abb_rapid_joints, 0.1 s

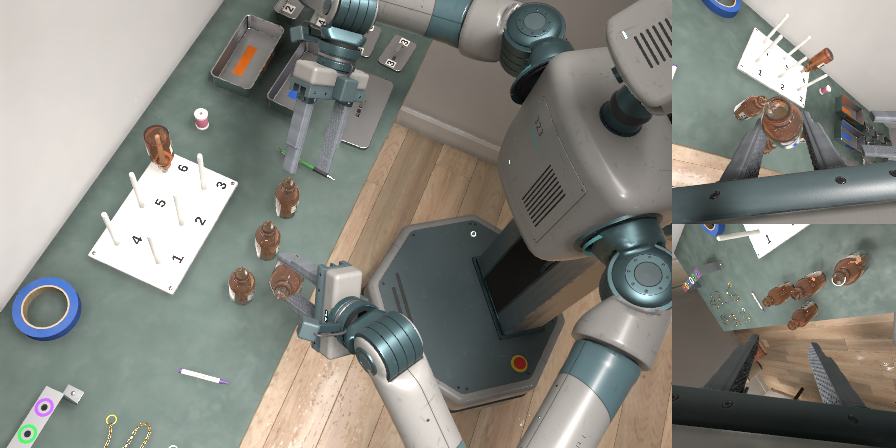R joints 73 41 -41 131 -93 87 -30, 523 -85 255, 33 60 -73, -81 -21 -54, 70. L joints 68 46 -48 122 -95 70 68, 594 90 220, 34 -69 -64, -17 -71 68, 47. Torso joints 579. Camera 713 433 1173, -21 -39 -90, -97 23 12
T_ROB_R: MoveAbsJ [73.1,41.1,-41.3,131.0,-93.2,87.0,-29.7], vmax, fine, tool0;
T_ROB_R: g_MoveTo 70.2;
T_ROB_L: MoveAbsJ [68.5,46.0,-47.9,121.6,-95.1,69.8,67.8], vmax, fine, tool0;
T_ROB_L: g_MoveTo 47.0;
Set_torso [579.5];

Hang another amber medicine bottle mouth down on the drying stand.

T_ROB_R: MoveAbsJ [71.6,41.0,-39.9,132.4,-92.5,85.1,-16.5], vmax, fine, tool0;
T_ROB_L: MoveAbsJ [63.2,47.1,-42.9,122.2,-88.0,62.3,69.4], vmax, fine, tool0;
T_ROB_L: g_MoveTo 35.3;
